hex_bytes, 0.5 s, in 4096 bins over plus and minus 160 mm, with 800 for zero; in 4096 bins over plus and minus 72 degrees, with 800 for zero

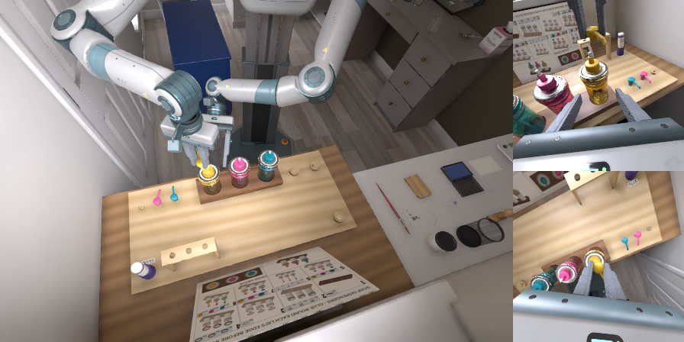R -135 594 364, 0 100 0, -96 0 28, 24. L -120 711 434, -7 53 -84, -100 1 8, 82. Base. Camera 1656, 5 87 49, 100 -5 0

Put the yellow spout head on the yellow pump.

74C77882D801800807FF28008008008008008005C6800800800
